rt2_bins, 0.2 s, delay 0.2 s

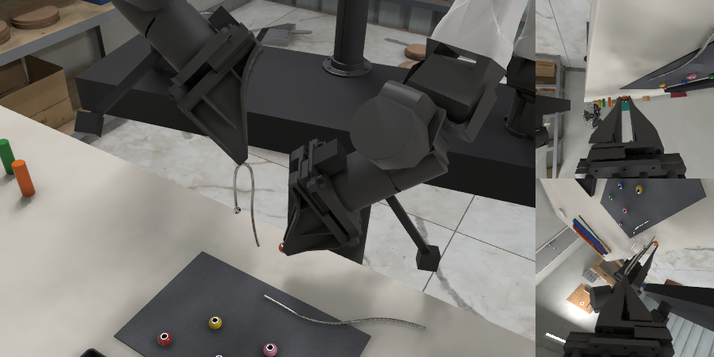R 418 -7 169, 15 80 -58, -80 -24 -54, 0. L 399 52 43, 22 -79 -57, 96 27 0, 13. Camera 816 183 475, -74 -29 -61, -36 93 0

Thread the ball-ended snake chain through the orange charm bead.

0 128 128 128 128 128 128 255 128 128 128 128 128 128 217
